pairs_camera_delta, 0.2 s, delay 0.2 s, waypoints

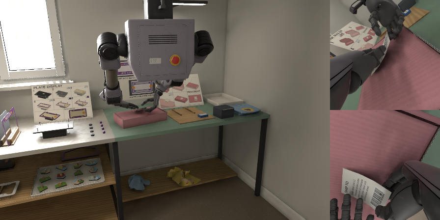R -156 -23 1823, -93 35 -12, 34 93 10, 20, tips 15 30 124, 22 64 125, 5 65 125, -12 65 122, -32 66 109. L -285 35 1823, 13 88 46, -78 38 -50, 29, tips 55 -104 75, 30 -143 97, 5 -153 102, -20 -145 97, -44 -122 85. Base. Camera 610, -2 -96 -29

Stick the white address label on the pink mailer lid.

R: position x=+0 y=+0 z=-1 rotation rx=+0.3 ry=-0.1 rz=+0.3 grip=+1 thumb thumb_x=+0 thumb_y=+0 thumb_z=+0 index index_x=+0 index_y=+1 index_z=+0 ring ring_x=+0 ring_y=+0 ring_z=+0 little little_x=+0 little_y=+0 little_z=+0 | L: position x=+4 y=+28 z=+9 rotation rx=-0.2 ry=+0.5 rz=+0.1 grip=-1 thumb thumb_x=+0 thumb_y=+0 thumb_z=+0 index index_x=+0 index_y=+0 index_z=+1 middle middle_x=+0 middle_y=+0 middle_z=+0 ring ring_x=+0 ring_y=+0 ring_z=+0 little little_x=+0 little_y=+0 little_z=+0 | base forward=+0 left=+0 turn_left=+0.0
